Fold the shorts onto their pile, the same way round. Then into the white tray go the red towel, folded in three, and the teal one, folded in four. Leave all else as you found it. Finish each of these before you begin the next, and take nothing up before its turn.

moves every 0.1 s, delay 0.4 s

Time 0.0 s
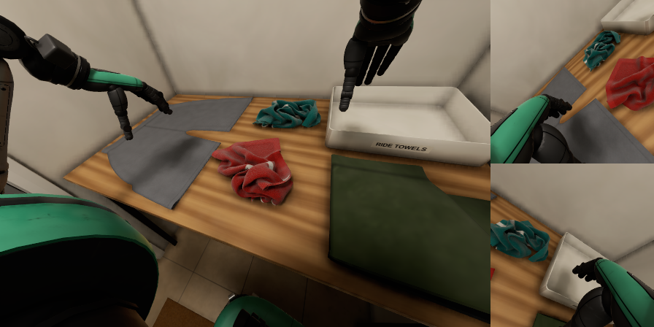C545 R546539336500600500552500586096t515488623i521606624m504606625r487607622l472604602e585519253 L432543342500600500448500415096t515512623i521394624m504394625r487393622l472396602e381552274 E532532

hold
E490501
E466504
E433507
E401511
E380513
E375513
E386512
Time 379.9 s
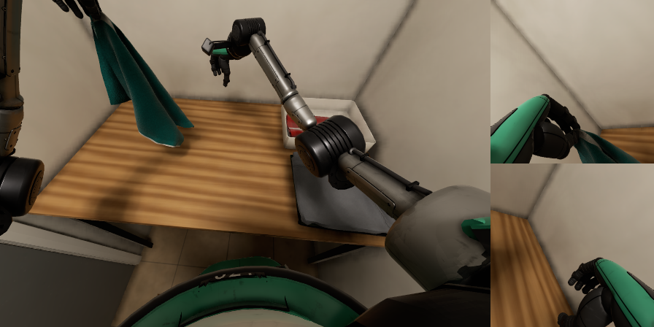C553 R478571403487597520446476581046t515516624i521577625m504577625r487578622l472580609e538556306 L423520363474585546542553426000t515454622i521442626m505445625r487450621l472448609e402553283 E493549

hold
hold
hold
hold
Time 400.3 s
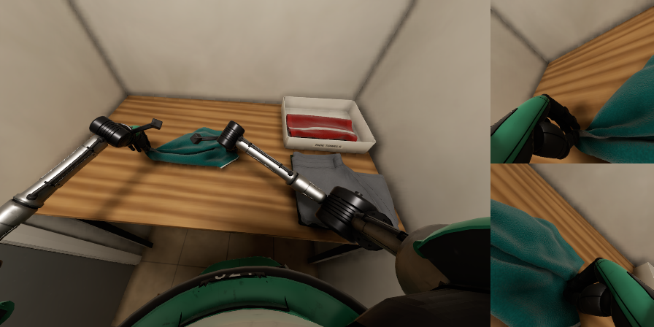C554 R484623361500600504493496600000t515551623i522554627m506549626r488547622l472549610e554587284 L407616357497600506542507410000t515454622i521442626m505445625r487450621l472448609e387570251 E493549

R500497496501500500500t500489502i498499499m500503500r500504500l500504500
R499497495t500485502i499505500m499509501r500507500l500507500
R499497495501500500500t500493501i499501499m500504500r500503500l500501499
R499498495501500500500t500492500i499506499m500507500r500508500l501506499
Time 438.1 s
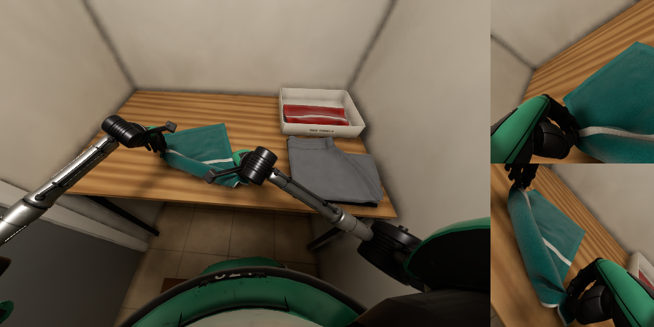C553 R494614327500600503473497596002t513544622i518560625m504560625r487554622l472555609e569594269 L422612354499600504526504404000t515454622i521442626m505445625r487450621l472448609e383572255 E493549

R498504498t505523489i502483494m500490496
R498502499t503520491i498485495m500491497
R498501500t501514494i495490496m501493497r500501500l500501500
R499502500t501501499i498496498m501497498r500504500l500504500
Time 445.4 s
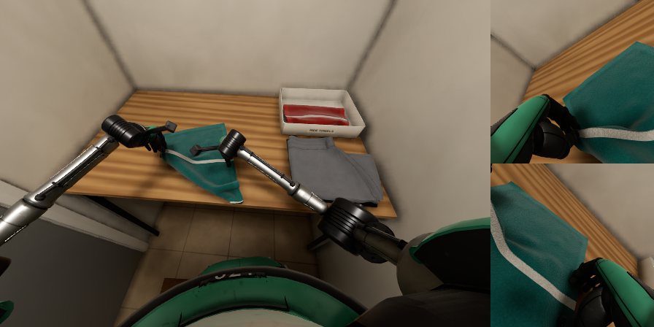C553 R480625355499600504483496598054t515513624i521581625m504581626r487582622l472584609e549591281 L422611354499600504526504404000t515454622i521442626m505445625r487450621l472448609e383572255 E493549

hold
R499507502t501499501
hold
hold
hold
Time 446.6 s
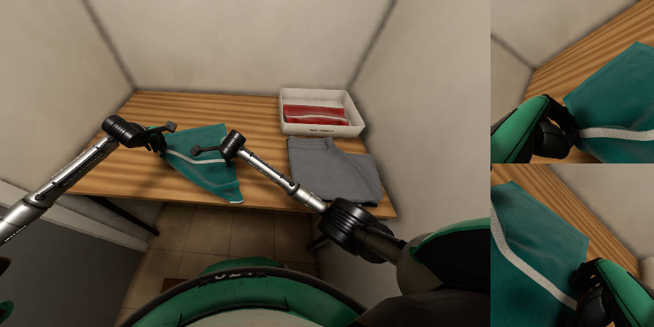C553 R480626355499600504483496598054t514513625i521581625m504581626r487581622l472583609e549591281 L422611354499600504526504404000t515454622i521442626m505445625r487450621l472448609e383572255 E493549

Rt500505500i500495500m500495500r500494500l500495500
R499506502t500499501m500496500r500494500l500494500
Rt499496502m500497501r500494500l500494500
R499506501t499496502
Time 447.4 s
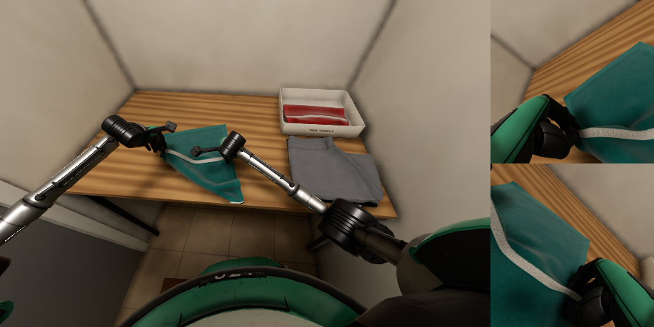C553 R480626356499600505483495598023t516532622i521568625m504571625r487568622l472569609e549592281 L422611354499600504526504404000t515454622i521442626m505445625r487450621l472448609e383572255 E493549

Rt499492502i500504501m500501500r500505500l500505500
Rt499488502i500506501m500504501r500510500l500510500
Rt499488501i500506500m500505500r500510500l500510500
Rt500487501i500505500m500505500r500506500
Rt500487501i500504500
Rt500488501
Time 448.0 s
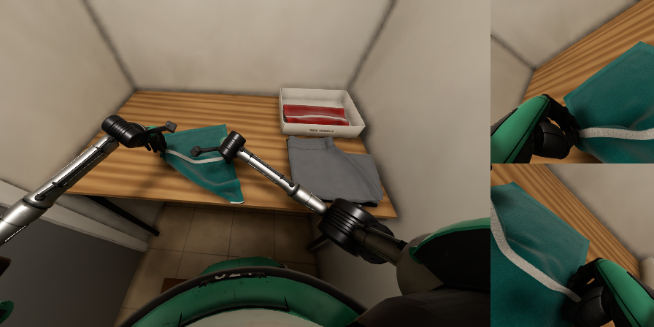C553 R480626356499600505483495598025t516530623i521570625m504571625r488568622l472570609e549592281 L422611354499600504526504404000t515454622i521442626m505445625r487450621l472448609e383572255 E493549

Rt500488502i500502500
Rt500497501i501500500r500496500l500496500
Rt501507500i500495500m500498500r500495500l500495500
Rt501517497i500490498m500495499
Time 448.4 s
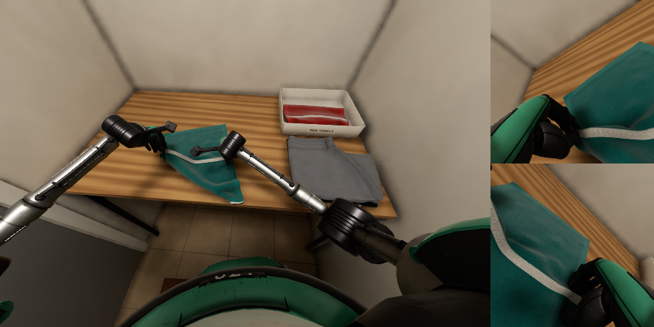C553 R480626356499600505483495598038t515523623i521575625m504576625r488575622l472578609e549592281 L422611354499600504526504404000t515454622i521442626m505445625r487450621l472448609e383572255 E493549

Rt502525493i499486497m500493498
R499507502t503527491i499486496m500492498r500497500l500497500
Rt501513496i500492498r500496500l500496500
R499506501t500499502i500497500m500497501r500495500l500495500
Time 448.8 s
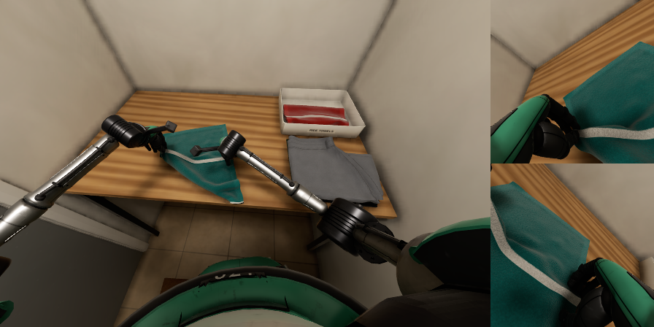C553 R480626356499600504483496598037t515523624i521573625m504575625r488571622l472574609e549591281 L422611354499600504526504404000t515454622i521442626m505445625r487450621l472448609e383572255 E493549

Rt499494503i500498501r500496500l500496500
Rt499492504i500499501r500497500l500496500
R499508501t499493503r500497500l500497500
Rt500494502i500501500r500499500
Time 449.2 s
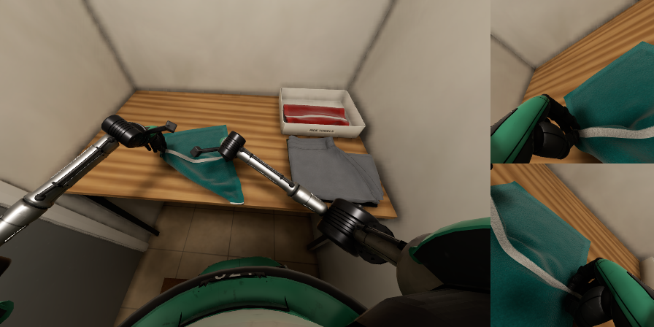C553 R480627355499600505483495598006t517545618i521564623m504568623r488568622l472570609e549592281 L422611354499600504526504404000t515454622i521442626m505445625r487450621l472448609e383572255 E493549

Rt499492502i500503501m500501501r500502500l500502500
Rt499488503i500505501m500502501r500505500l500505500
Rt499487503i500505501r500506500l500506500
R500508501t499487503i501505501m500502501r500504500 L499503502
R500508501t500487502i501504501m500502501
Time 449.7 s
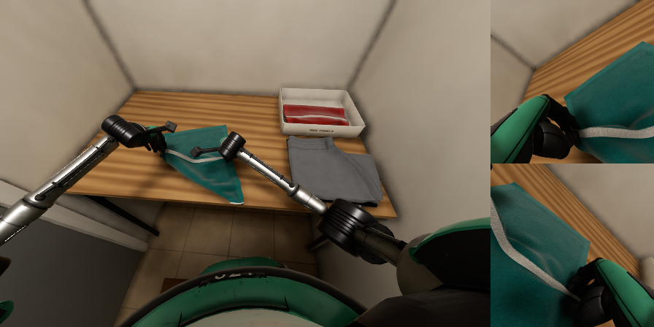C553 R480627356499600505483495598012t516538622i521563624m504567624r488563622l472565609e549592281 L422611354499600504526504404000t515454622i521442626m505445625r487450621l472448609e383572255 E493549

Rt500492502i500500501m500499501r500498500l500498500
Rt500492502l500498500
R499507500t500495501i500499500r500496500l500496500
Rt501508498i500493498m500497499r500494500l500494500
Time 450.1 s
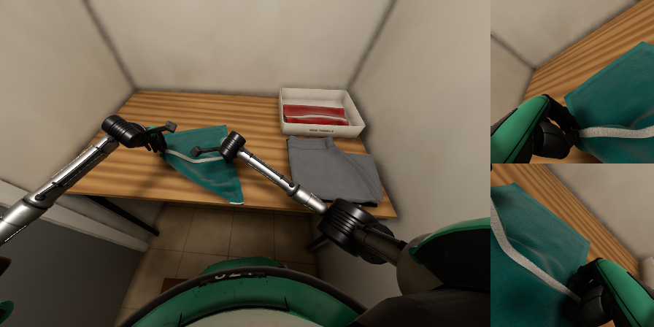C553 R480626356499600505483495598021t515532623i521568625m504568625r488569622l472571609e549592281 L422611354499600504526504404000t515454622i521442626m505445625r487450621l472448609e383572255 E493549

Rt502519494i500488496m500494497
R500508501t503523492i499487496m500493498
Rt503524489i499486495m500492497r500498500
Rt502520491r500498500l500498500
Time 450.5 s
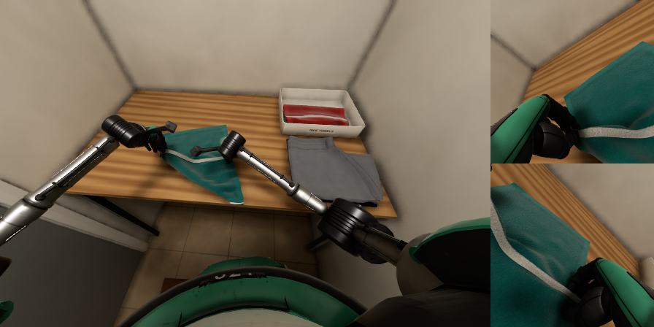C553 R480626356499600505483495598022t515530623i521567626m504567625r488566622l472568609e549592281 L422611354499600504526504404000t515454622i521442626m505445625r487450621l472448609e383572255 E493549

Rt502518492i500488496m500495499r500498500
R500507501499501500500t502515494i500489497r500498500l500497500
Rt502518492i500487496m501494499r500498500
Rt502517492r500498500l500498500
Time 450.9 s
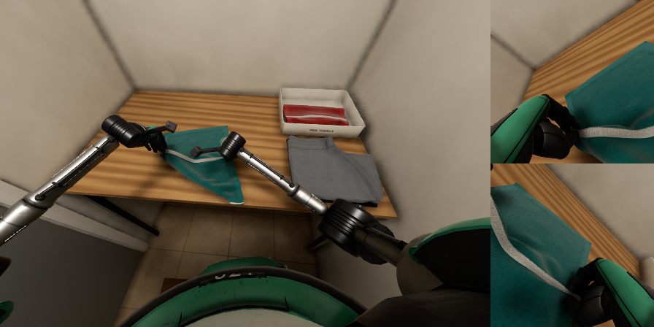C553 R480627355499600505482495598004t516542620i520560623m504562623r488561622l472564609e549592281 L422611354499600504526504404000t515454622i521442626m505445625r487450621l472448609e383572255 E493549

R499508502t503523488i499483494m500492497r500498500l500498500
Rm500492497
Rt503527485i499481493m500491497r500499500
R499507501t504529484i499481492m500490496r500499500
Ri499480492r500499500l500499500
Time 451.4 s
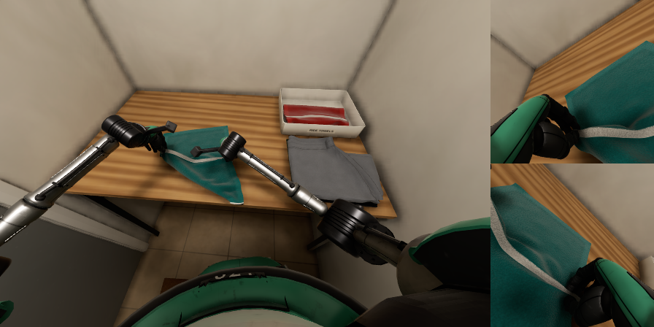C553 R480627356498600505483495598004t517542621i521560624m504561624r488558622l472560609e549592281 L422611354499600504526504404000t515454622i521442626m505445625r487450621l472448609e383572255 E493549

R499508501t504530483m501490496r500498500
Ri499479491m501489496l500498500
hold
R499507501t503530483
hold
R499508501r500499500
Rt503531483
hold
Rm501488495
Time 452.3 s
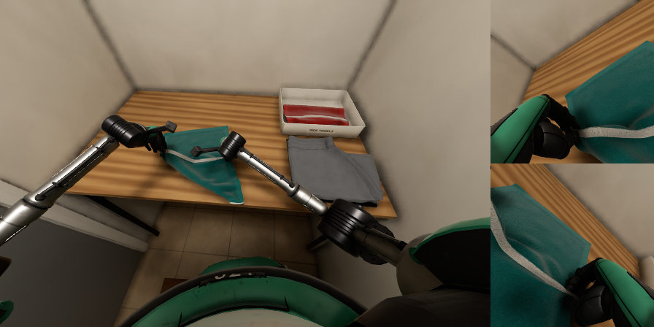C553 R480626356499600505483495598002t517542621i523559625m504560625r488555622l472557609e549592281 L422611354499600504526504404000t515454622i521442626m505445625r487450621l472448609e383572255 E493549

R499507501t503531482i496478491l500499500
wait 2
Ri492480491r500499500
Rm499488495l501499500
R499506501t501532482i493479491
R500502502i497477490 L498501502
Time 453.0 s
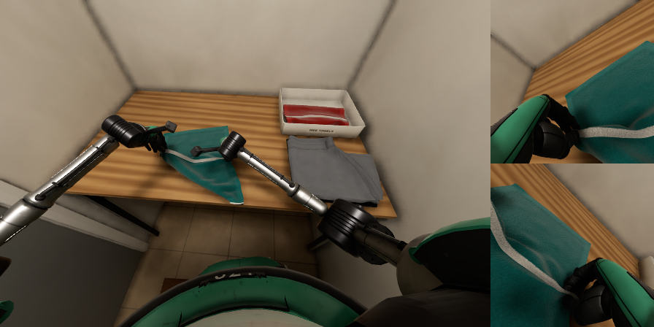C553 R480626356499600505483495598002t520542622i528558625m505560625r488554622l472556609e549592281 L422611354499600504526504404000t515454622i521442626m505445625r487450621l472448609e383572255 E493549

R501495503 L498499502500501500500
R501488504r500499500 L498498502
R500481505500499500500t505532481 L497496501500501500500
R500477505l500499500 L497494501500501500500
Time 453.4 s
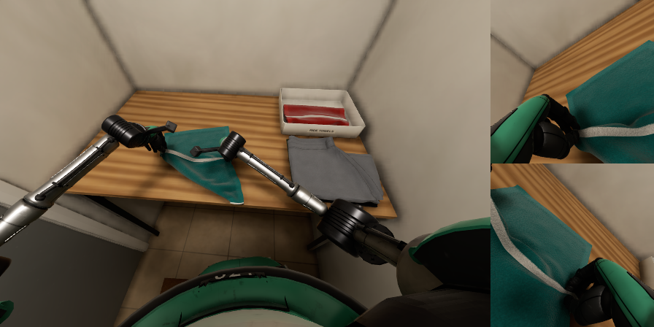C553 R480626355498600505483495598001t517543622i522559625m503558624r488553622l473555609e549592281 L422611354499600504526504404000t515454622i521442626m505445625r487450621l472448609e383572255 E493549

R500476507 L498492501500502500500
R500476508500499500500 L498492502
R501477509 L498491502501501500500
R501477509501499499500 L499490501
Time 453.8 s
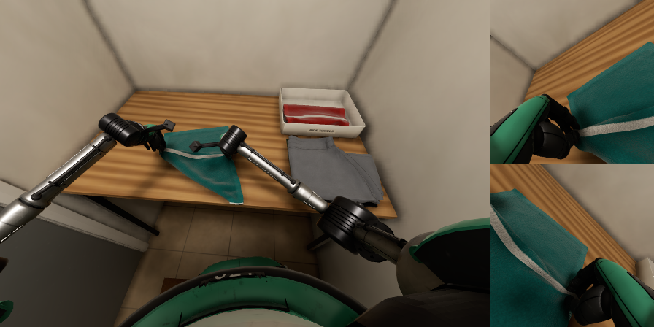C553 R480621356499600504483495598001t515543622i519560625m502558624r488552622l473555609e549591282 L421609354499600504525505403000t515454622i521442626m505445625r487450621l472448609e382571255 E493549

R500477510 L499489501501500500500
R501479510501499500500 L498487502501500500500
R501480512501499501500i500476489 L499486504502500501500
R502480513501499501500 L501485505502500501500
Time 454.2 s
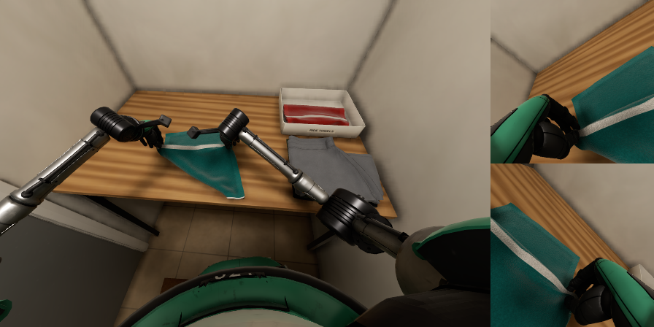C553 R481610359499600505481495598001t515543622i519560625m502558624r488552622l473554609e548588286 L421605354499600506523506403000t515454622i521442626m505445625r487450621l472448609e381570255 E493549

R502480515502499500500 L503484506502500500500
R502480516503498500500m502488495 L503482508502500500500
R502481517504498501500i495476490e517494505 L503480510503499501500
R503481519504499502500 L504479511504499501500
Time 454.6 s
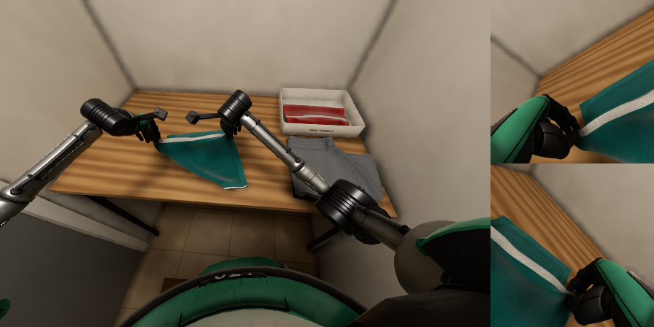C553 R483599362499600507480493598001t516543622i521560626m502558624r488552622l473554609e548585290 L421598354498600508523508403000t515454622i521442626m505445625r487450621l472448609e380568255 E493549

R503482519504498501500t502533481r500499500 L505480511504499501500
R503482520504498501500i495476489l500499500 L504480511504499501500
R503482520504498501500m501488495 L504481510504499501500
R503482519504498502500t502534480i495475489r500499500 L504481510504499501500
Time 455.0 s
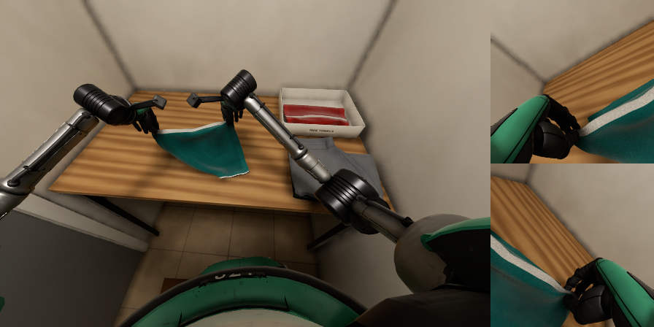C553 R484590369498599511478488597000t518543622i524559626m503557625r488552622l473554609e548581294 L423590357497599512524512404000t515454622i521442626m505445625r487450621l472448609e381567259 E493549

R503482518505497502500 L504482510504498501500
R503482518505497501500m501487494l500499500 L505482509504498501500
R503482519504497501500t503534480i496474488r500499500 L505482509504498501500e509494518
R502483519504497502500 L505483509504498502500
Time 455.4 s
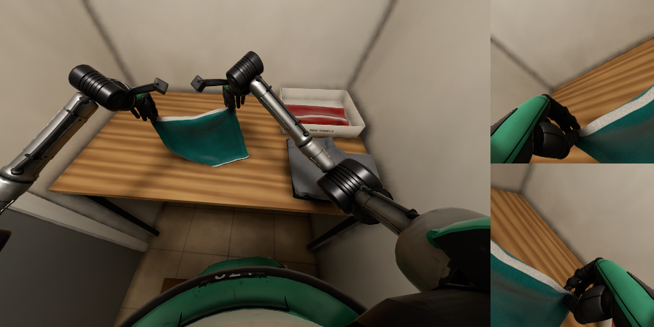C553 R486581376496598517475482595000t518543622i524559626m503557625r488551622l473553609e548576298 L425580362495598519525519405000t515454622i521442626m505445625r487450621l472448609e383567263 E493549

R502483519505496502500 L504484510505497502500
R502483520505496502500t504534480i498473488 L505483510505497501500
R502483519505496502500 L506483509505497501500
R502483520505495502500 L506484509505497502500
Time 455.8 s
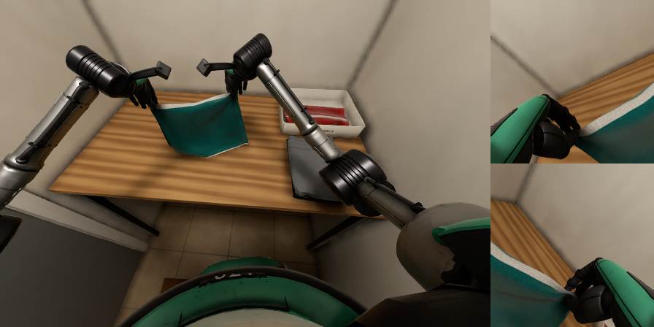C553 R488572384493597524471475593000t518543622i523560626m502557626r488550622l473552609e549572301 L428571365493597524527525407000t515454622i521442626m505445625r487450621l472448609e386565268 E493549

R503485519505495502500 L506485509505497502500
R502486517504496502500m503487494 L505487509504497502500
R501490514503497502500 L504490508503497501500
R500492512503497502500 L502494506502498501500
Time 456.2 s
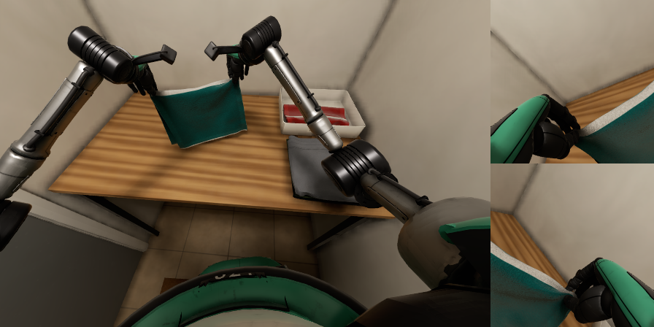C553 R489564391489595530467468589000t517544622i521560627m502557626r488550622l473552609e549568304 L430562369490594531531533411000t515454622i521442626m505445625r487450621l472448609e389563273 E493549

R500496508 L501497504502499501500
L499500502
hold
hold
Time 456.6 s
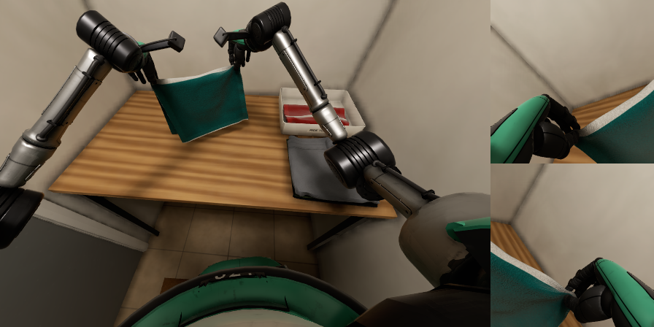C553 R491557398485592535462462584000t518544622i521560627m503557626r488550622l473552609e549564306 L433556372486592536534539414000t515454622i521442626m505445625r487450621l472448609e392562278 E493549

hold
hold
R498502503
L498503503
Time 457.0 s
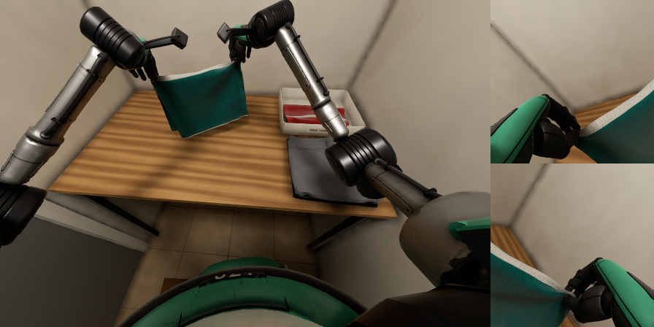C553 R491556400483592536461460583000t518544622i521560627m504557626r488550622l473552609e550563306 L433554373485591538534541415000t515454622i521442626m505445625r487450621l472448609e393561278 E493549

R498502503 L497504503
L497504503
hold
hold
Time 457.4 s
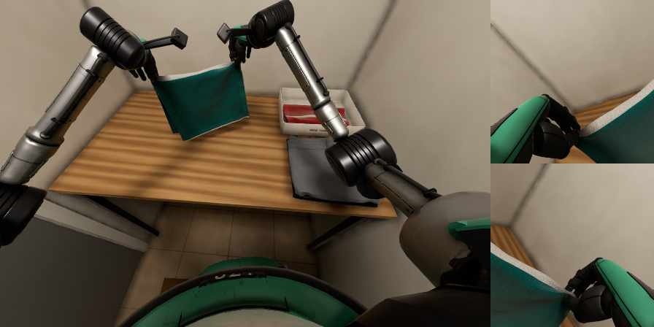C553 R491556400483592536461460583000t518544622i521560627m504557626r488550622l473552609e550564306 L433554373485591538534541415000t515454622i521442626m505445625r487450621l472448609e393561278 E493549

hold
hold
hold
hold
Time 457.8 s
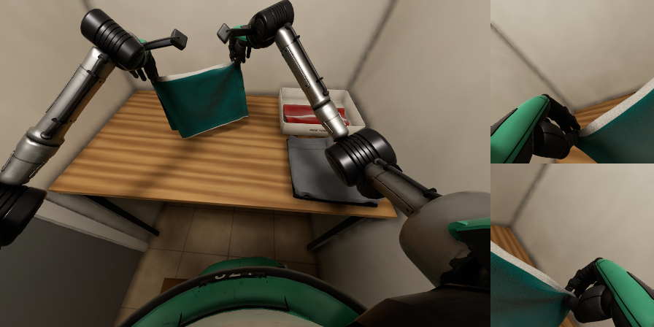C553 R491556400483592536461460583000t518544622i521560627m504557626r488550622l473552609e550563307 L433555374485591538534541415000t515454622i521442626m505445625r487450621l472448609e393561278 E493549

hold
hold
hold
hold
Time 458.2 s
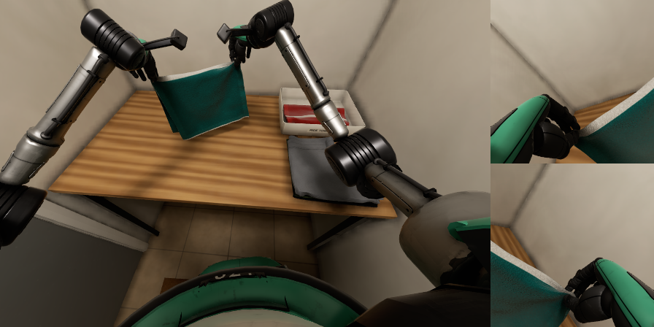C553 R491556400483592536461460583000t518544622i521560627m504557626r488550622l473552609e550563307 L433555374485591538534541415000t515454622i521442626m505445625r487450621l472448609e393561278 E493549

hold
hold
hold
hold
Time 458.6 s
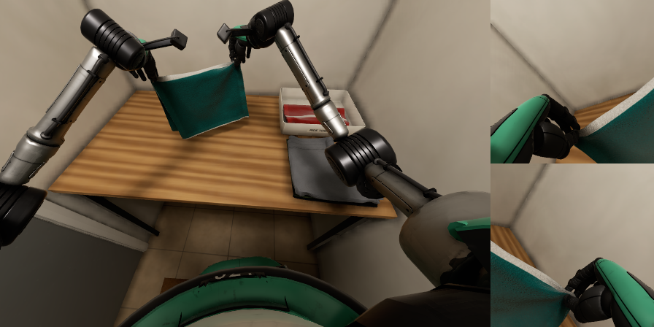C553 R491556400483592536461460583000t518544622i521560627m504557626r488550622l473552609e550563306 L433555374485591538534541415000t515454622i521442626m505445625r487450621l472448609e393561278 E493549

hold
hold
hold
hold
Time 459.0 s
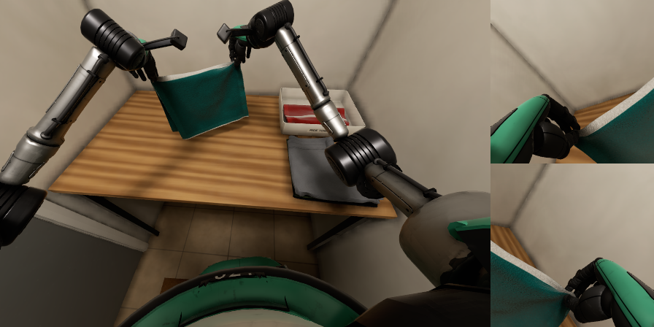C553 R491556400483592536461460583000t518544622i521560627m504557626r488550622l473552609e550563306 L433555374485591538534541415000t515454622i521442626m505445625r487450621l472448609e393561278 E493549

hold
hold
hold
hold
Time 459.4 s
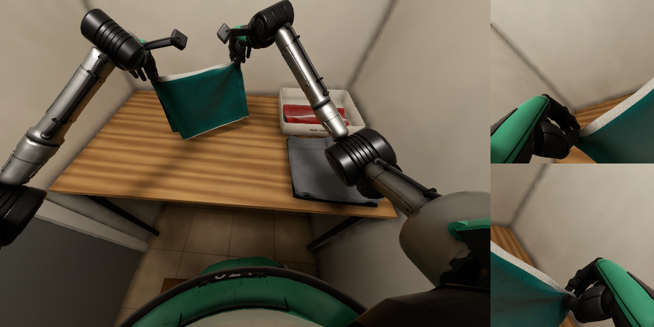C553 R491556400483592536461460583000t518544622i521560627m504557626r488550622l473552609e550563306 L433555374485591538534541415000t515454622i521442626m505445625r487450621l472448609e393561278 E493549

hold
B500500501
B505498509
B513495524
B522492540
B527491549
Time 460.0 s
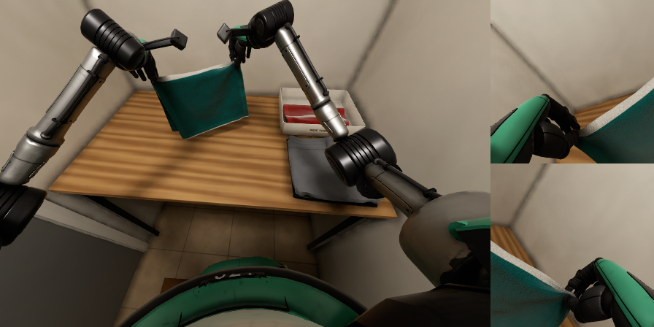C553 R491556400483592536461460583000t518544622i521560627m504557626r488550622l473552609e550563306 L433555374485591538534541415000t515454622i521442626m505445625r487450621l472448609e393561278 E493549

B527491548
L498503502 B521493538
B511496521
hold
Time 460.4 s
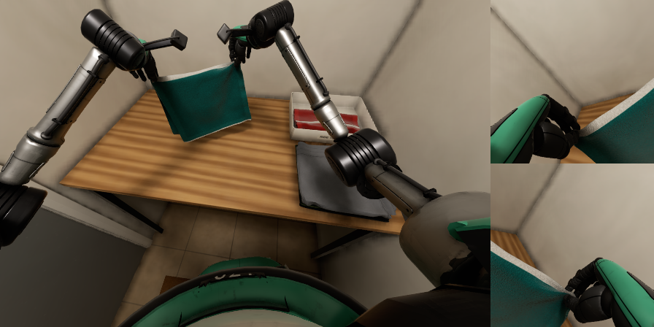C553 R491555400483592537461460583000t518544622i521561627m504557626r488550622l473552609e551564305 L433555374485591538534541416000t515454622i521442626m505445625r487450621l472448609e393561280 E493549

hold
hold
hold
hold
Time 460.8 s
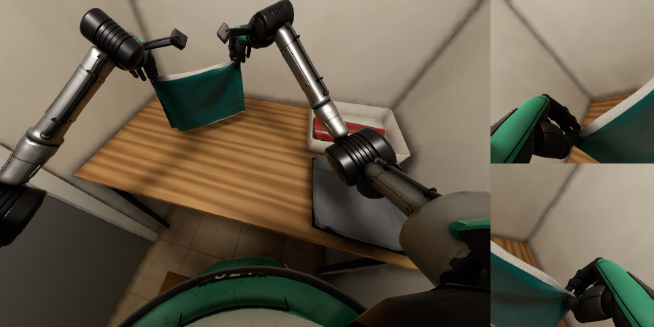C553 R491556400483592536461461583000t518544622i521561627m504556626r488550622l473552609e550563305 L433556373485591538534541415000t515454622i521442626m505445625r487450621l472448609e393561277 E493549

hold
hold
hold
hold
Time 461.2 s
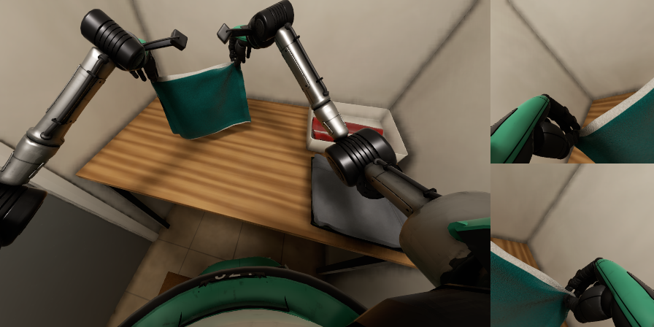C553 R491556400483592536461460583000t518544622i521561627m504556626r488550622l473552609e550563307 L433555373485591538534541415000t515454622i521442626m505445625r487450621l472448609e393561278 E493549

R498501502 L498502501
R498502502
hold
hold
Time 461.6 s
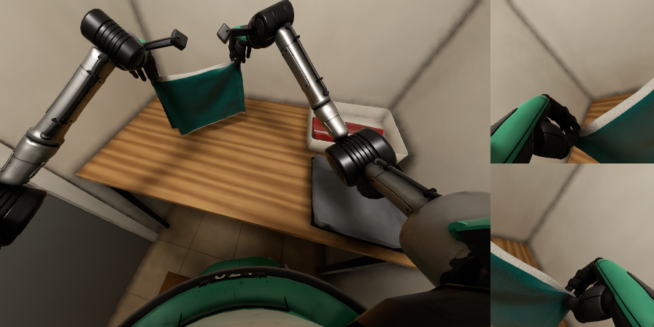C553 R491556400483592536461460583000t518544622i521561627m504556626r488550622l473552609e550563307 L433555373485591538534541415000t515454622i521442626m505445625r487450621l472448609e393561279 E493549

hold
hold
hold
hold
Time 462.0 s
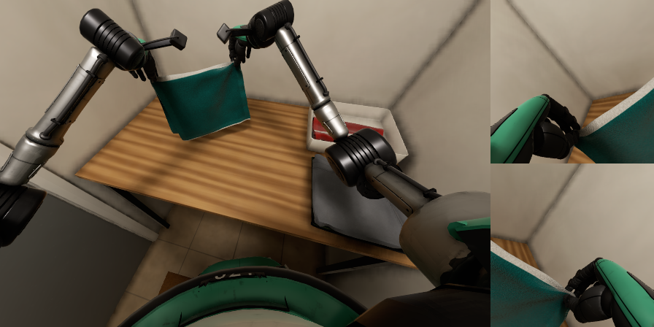C553 R491556400483592536461460583000t518544622i521561627m504556626r488550622l473552609e550564306 L433555373485591538534541415000t515454622i521442626m505445625r487450621l472448609e393561278 E493549

hold
hold
hold
hold
